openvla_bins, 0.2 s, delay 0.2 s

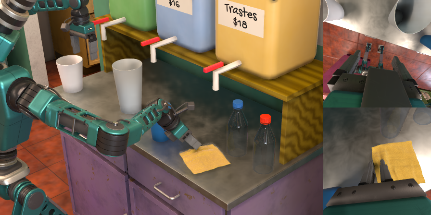R 116 124 1889, 63 57 54, 36 39 -84, 20. L -293 -209 2060, 5 88 47, 72 29 -63, 94. Camera 1841, -5 -88 -47

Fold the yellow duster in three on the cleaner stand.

130 133 132 128 128 128 55 128 128 128 128 128 128 255
